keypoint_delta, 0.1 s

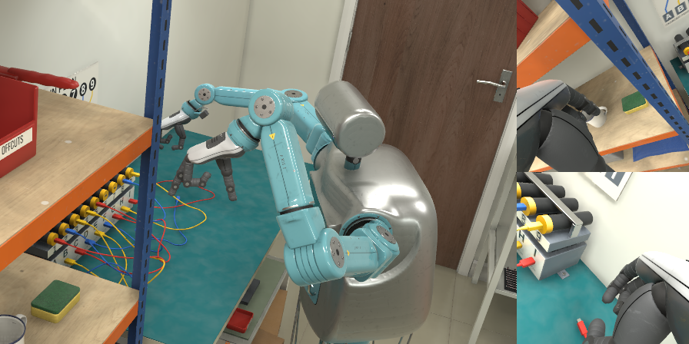R -152 1007 2025, 2 98 -22, -100 1 -3, 13, tips 17 27 106, 18 67 108, 6 43 74. L -14 665 1175, 0 100 0, 100 0 9, 72, tips 15 12 123, 16 -105 124, 6 -44 74. Base. Camera 1938, 7 46 89, 99 -14 0

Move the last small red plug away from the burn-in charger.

R496521531485493468478493486t500500500i500500500m500500500 L500500500505500500496500499t500500500i500500500m500500500 B500500500
